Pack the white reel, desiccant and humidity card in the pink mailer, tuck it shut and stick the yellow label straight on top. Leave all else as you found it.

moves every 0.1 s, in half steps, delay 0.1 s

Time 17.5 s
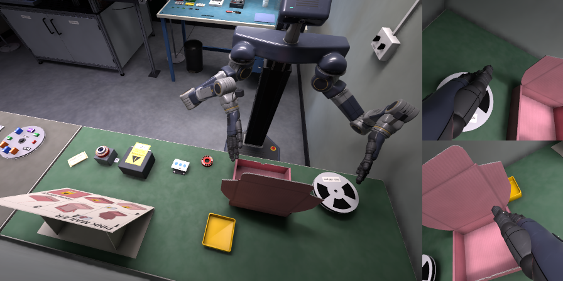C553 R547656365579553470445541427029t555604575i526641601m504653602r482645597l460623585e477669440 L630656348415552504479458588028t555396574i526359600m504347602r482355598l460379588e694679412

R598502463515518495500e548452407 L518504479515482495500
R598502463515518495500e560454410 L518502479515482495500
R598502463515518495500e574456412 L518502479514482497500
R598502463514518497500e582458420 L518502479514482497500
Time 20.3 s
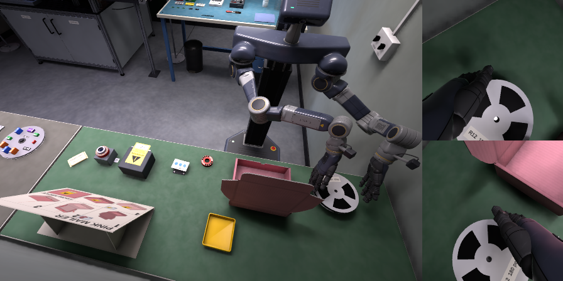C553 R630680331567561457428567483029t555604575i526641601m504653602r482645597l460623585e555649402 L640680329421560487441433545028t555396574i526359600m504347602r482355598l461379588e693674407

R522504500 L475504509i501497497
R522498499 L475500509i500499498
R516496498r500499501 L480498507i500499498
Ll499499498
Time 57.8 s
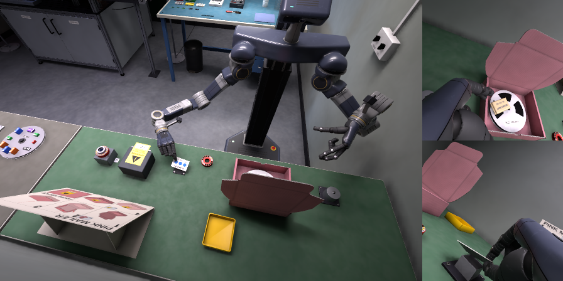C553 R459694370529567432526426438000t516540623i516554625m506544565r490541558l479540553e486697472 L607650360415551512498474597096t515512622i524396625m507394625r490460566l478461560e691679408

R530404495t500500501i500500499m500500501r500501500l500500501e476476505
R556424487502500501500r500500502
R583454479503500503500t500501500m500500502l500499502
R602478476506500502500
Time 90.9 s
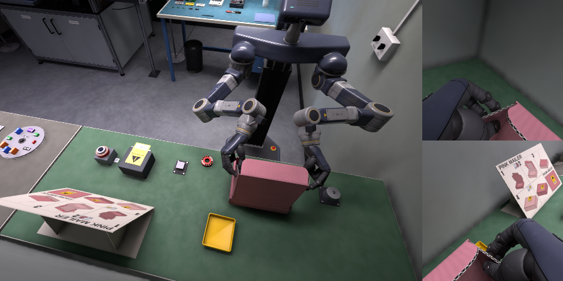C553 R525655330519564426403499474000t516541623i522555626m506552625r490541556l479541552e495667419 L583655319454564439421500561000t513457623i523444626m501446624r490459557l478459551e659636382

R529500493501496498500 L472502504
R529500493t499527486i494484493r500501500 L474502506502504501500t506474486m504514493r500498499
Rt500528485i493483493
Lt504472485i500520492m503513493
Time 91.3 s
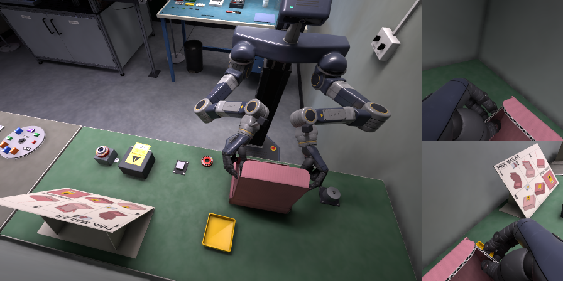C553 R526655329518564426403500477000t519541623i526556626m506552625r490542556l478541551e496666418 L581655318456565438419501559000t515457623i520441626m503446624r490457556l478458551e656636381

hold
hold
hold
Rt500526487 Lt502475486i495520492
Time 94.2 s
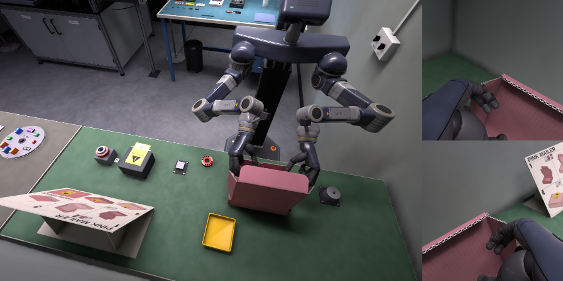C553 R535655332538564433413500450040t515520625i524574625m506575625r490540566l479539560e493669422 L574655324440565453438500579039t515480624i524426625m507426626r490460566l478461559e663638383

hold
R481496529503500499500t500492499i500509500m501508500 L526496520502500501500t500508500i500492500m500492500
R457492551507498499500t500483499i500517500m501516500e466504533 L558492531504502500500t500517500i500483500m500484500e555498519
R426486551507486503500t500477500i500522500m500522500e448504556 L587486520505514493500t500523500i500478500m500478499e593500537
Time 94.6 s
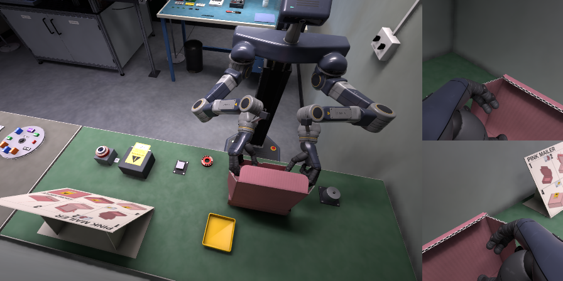C553 R532655335538565435413501450049t515515624i524579625m506579625r490540566l479539560e489670425 L578655326440565454439499579049t515485624i524421625m507421626r490460566l478461559e669638385

R406484536506470511500i500516500e444506570 L601484497503530488500i500484500e609508555
R409488514505458515500e455504561 L589488479498542484500e598516557
R429488494502454516500e469496541 L563488470494546484500e567518546
R455488479497454516500e484490517 L532488466493546486500
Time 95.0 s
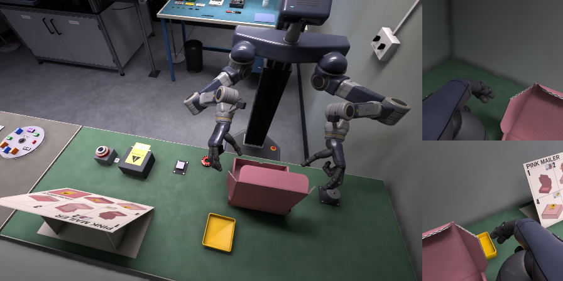C553 R515653341547571448428497431089t515495624i524599625m506598625r490540566l479539560e480670438 L597653326437571469459504591088t515505624i524402625m507402625r490460566l478461559e689640396

R475488472495454517500 L509488465491548485500
R489490469495452517500 L496490468488548486500
R496490468495452517500 L491490470488546486500m500500501
R498490469492454518500 L488492471485544485500
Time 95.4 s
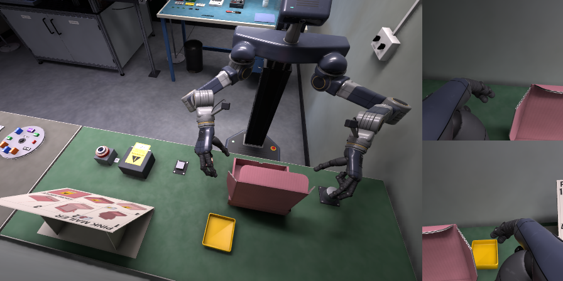C553 R510651335554576464457488410089t515495624i524599625m506598625r490540566l479539560e480666435 L598651318437576487494512599088t515505624i524402625m507402625r490460566l478461559e688644395

R499490471487456521500 L488490473482544486500
R499492476484458522500 L490492476478544486500e470514479
R499492478484460522500 L491492481476542485500
R500492480482460523500 L492490483473540486500
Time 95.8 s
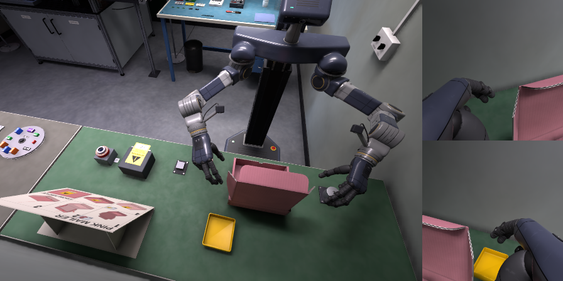C553 R509649329552582475491476403089t515495624i524599625m506598625r490540566l479539560e483661429 L596649312442582496528524593088t515505624i524402625m507402626r490460566l478461559e682647391

R501492481479460524500 L492492483473540486500
R499492482480460522500 L492494483473540486500
R501492483480460522500 L490494483473540486500
R503494482479460524500 L489494485471540486500
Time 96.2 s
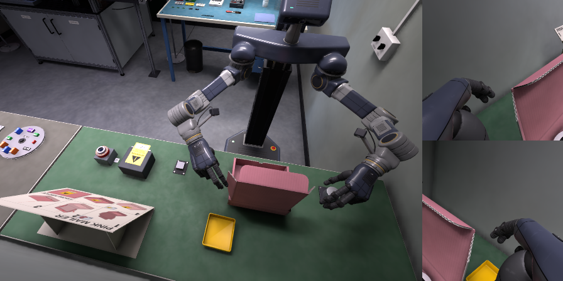C553 R509648325545586478525463410089t515495624i524599625m506598625r490540566l479539560e488655422 L594648308450586496557536574088t515505624i524402625m507402626r490460566l478461559e673648386

R505496483479460524500 L488494488471540486500
R516502487479462524500 L480502496471538486500
R526510494479464524500 L473510502471536486500e458486487
R529514497482470523500 L474514506475528487500
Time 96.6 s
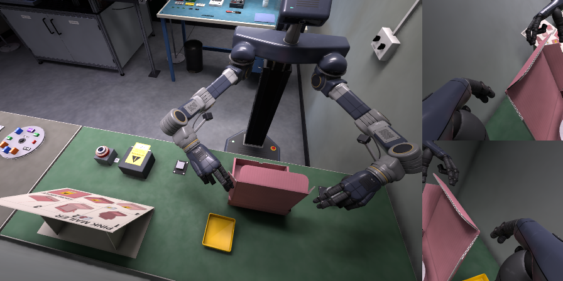C553 R511648321537590476556458429089t515495624i524599625m506598625r490540566l479539560e495647415 L590648306457590491579542546088t515505624i524402625m507402626r490460566l478461559e664646382

R524512499486478518500 L477512508482520490500
R514506502 L486508507490512493500
hold
R501500503500500500500
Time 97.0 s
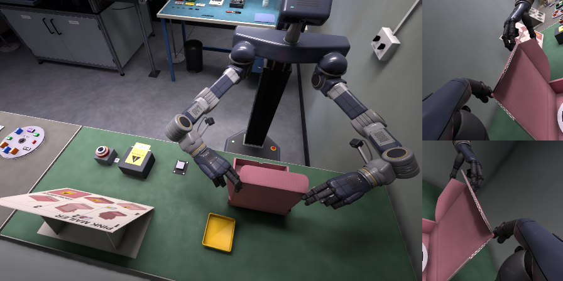C553 R515651320531591473569459440089t515495624i524599625m506598625r490540566l479539560e497646414 L586651306462591486586541530088t515505624i524402625m507402626r490460566l478461559e661645382

hold
hold
hold
R500498504
R500498506
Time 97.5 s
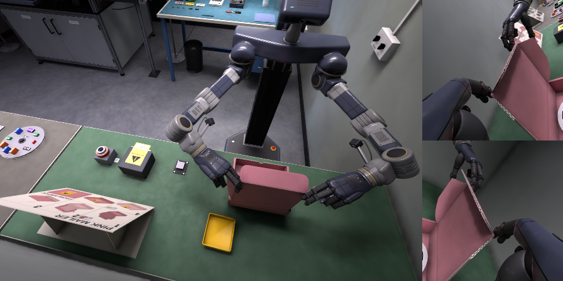C553 R515651320531591473569459440089t515495624i524599625m506598625r490540566l479539560e497646414 L587651306462591486586541530088t515505624i524402625m507402626r490460566l478461559e661645382

L500498504
hold
R502498505
L501500503
hold
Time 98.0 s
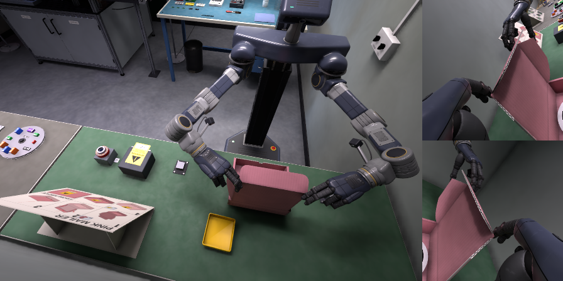C553 R514651320531591473569459440089t515495624i524599625m506598625r490540566l479539560e497646414 L586651306462591486586541530088t515505624i524402625m507402626r490460566l478461559e661646382

R514500504500498500500 L490500509500502500500
R533502505500494500500 L471502516500506500500
R545504506 L460504522
R546506509e498524504 L461504525499500502500
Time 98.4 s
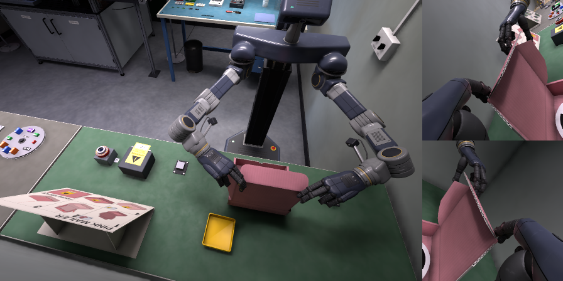C553 R520651320532591474571459442089t515495624i524599625m506598625r490540566l479539560e497649414 L581651309461591488587541528088t515505624i524402625m507402626r490460566l478461559e659646381

R541504511498504499500 L468504525499496502500
R538502514498508499500 L471502527499494502500
R537502516497506497500 L473502528499494502500
R536504522t500501500 L475504533498496504500e512512503
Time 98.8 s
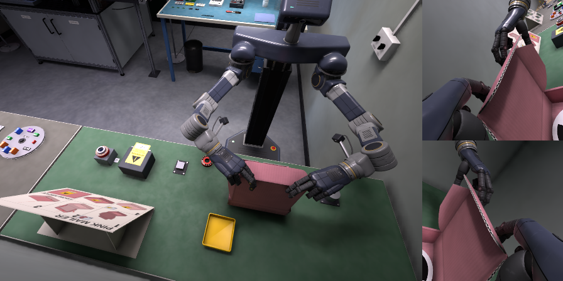C553 R528652323531591472568458440090t515494624i524599625m506598625r490540566l479539560e495656416 L574652314461591486585542531090t514507624i524402625m507402626r490460566l478461559e661650382

R534508532497498497500 L480510542498500504500e517518505
R532514542497492497500 L487516551500508504500t502497501e520526509
R526522550499486497500t501504501i500499500 L496520557500514504500t502496501
R519528558499480497500t502504501 L505528561498520504500t503495501
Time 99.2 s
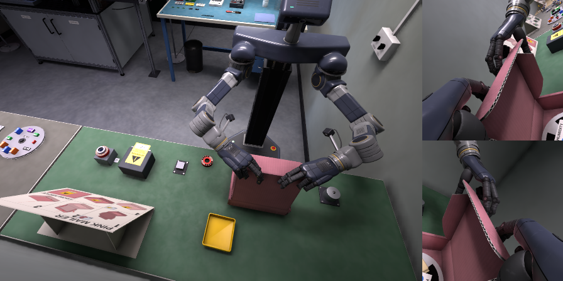C553 R535655331534590472570456444091t513493624i524599625m506598625r490540566l479539560e493665420 L572655323458590487586544527091t513507624i524402625m507402626r490460566l478461559e666655384

R516534559497478497500t503505501 L507534561498522504500
R513538557498480495500 L507538560500522504500t504495501
R512544553498480495500t504504501e497544527 L509544556500520506500
R509550550498478495500t504504501i501500500 L508550549500520506500
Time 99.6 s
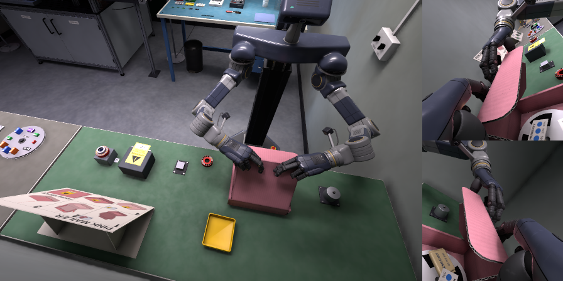C553 R538664343541588476577453456089t514494624i523598625m506598625r490540566l479539560e492675426 L573664336453588493587547512089t514506624i524401625m507402626r490460566l478461559e670666388

R509554545500476496500 L507556544500522504500t504496502e506546518
R508558538500476496500 L507558540502526505500e500540515
R508556532500476496500t503504501 L506556533502526505500t504495501
R506552526500476496500 L504552526500524504500t502497501
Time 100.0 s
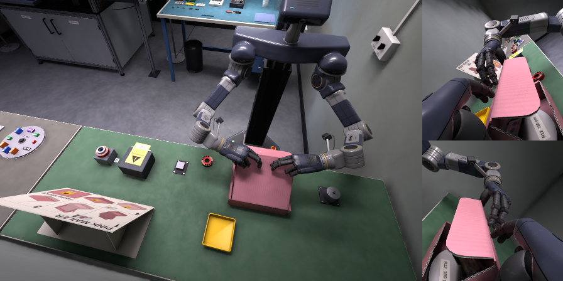C553 R539676351547586483581450471089t515495624i524599625m506598625r490540566l479539560e494684430 L575676344450586502586550497089t516506625i524401625m507402626r490460566l478461559e671675392

R504536517499482497500 L503536519500518504500t500495501i500503501m499502500r500500499l501500499
R502514510 L501516509t499492502i500505501m499504500r500500497l501500497
R502502505500498500500 L500504504500504500500
Lt500494501i500503500m500501500r500500497l501500497
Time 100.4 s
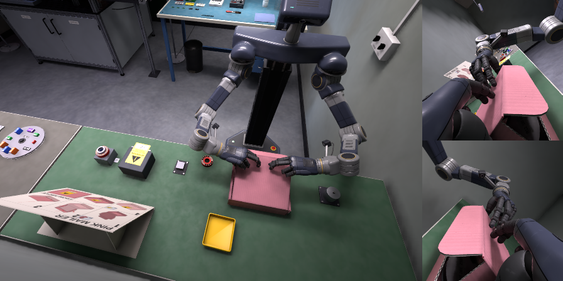C553 R540681353550586487583448478089t516495624i524599625m506598625r490540566l479539560e495685430 L575681347448586506585552490084t515503625i524403626m506405626r490460564l479461557e669678392

Rt501503501 L499498502500500500500t500495501r500500497l501500497
Lt500494501m500501500r500500497
R492494514t501501501i499502500m500502500 L504500502499498497500t500495501m501500500r500500499
R473486532 L510502498500496496500t500499500i500499500m500498500r500500502l500500501
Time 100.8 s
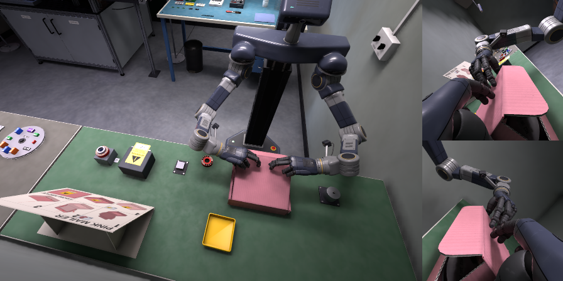C553 R539681354550586487583449478090t516495625i524600625m506599625r490540566l479539560e495685431 L575681346449586506585551490083t515502626i524403625m506406626r491460560l479461554e669678392

R470480546500510500500t500501500 L513502495499494493500t500503499i500497500m500495500r500499504l500500503
R482482547500524500500t499499500 L517502492499492493500t500504499i500497500m500494500
R498486540498532499500t499498499e492540555 L517502492499492493500t500503499r499499503
R507488534499536497500t499498499e499538554 L517504492499492493500r499500502l500500502
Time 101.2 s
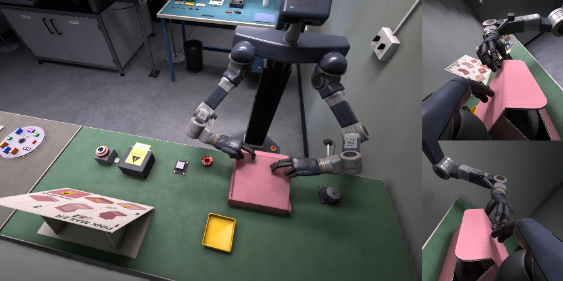C553 R535677363547586479579448466091t516494625i523601625m506600625r490540566l479539560e492692441 L578682345453588503588547495092t515506625i524398625m506400626r490459564l479461557e672677393

R514490530501536498500i501500500 L516504494499488493500
R516492529500536500500 L512504497500486494500i500502501
R514492528500536500500 L512506498502484496500l500500501
R514492528500536500500 L509506499499484497500
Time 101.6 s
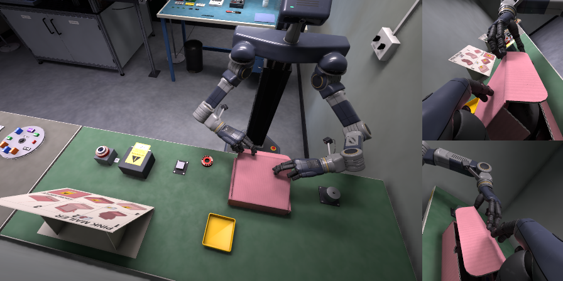C553 R538675369540585467566448446092t515493624i524601625m506600625r490540566l479539560e494700451 L581683343457590499590543504094t515507624i524396625m506399626r490460566l479461559e675677394

R517492527498536499500 L509506499499484497500i500505501e519500510
R518492525498538499500 L506508500502484496500
R524494515500538500500 L506506500502484496500i500506501
R535494500500536500500 L506506500499486497500
